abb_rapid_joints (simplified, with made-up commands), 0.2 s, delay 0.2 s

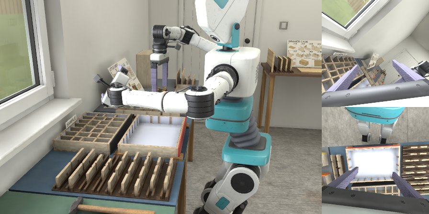R joints 112 4 -85 89 -68 96 -93, 368 52 272, 0 0 -100, 0 100 0, 128. L joints 55 93 -59 106 2 43 -35, 493 284 342, 55 -84 -4, -42 -32 85, 128. Torso joints 330. Base. Camera -151 1438 666, 33 -89 -32, -94 -35 0
T_ROB_R: MoveAbsJ [112.3,4.3,-84.9,89.4,-67.6,96.5,-92.6], v10, fine, tool0;
T_ROB_R: g_MoveTo 128.0;
T_ROB_L: MoveAbsJ [55.1,93.0,-59.2,106.4,1.7,42.9,-35.4], v10, fine, tool0;
T_ROB_L: g_MoveTo 128.0;
Set_torso [330.3];
Set_base [0.0,0.0,0.0];

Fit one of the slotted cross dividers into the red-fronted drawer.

T_ROB_R: MoveAbsJ [112.4,4.3,-85.1,89.4,-67.6,96.4,-92.6], v10, fine, tool0;
T_ROB_L: MoveAbsJ [69.2,84.2,-70.1,101.2,-25.0,59.0,-40.5], v300, fine, tool0;
Set_torso [331.1];
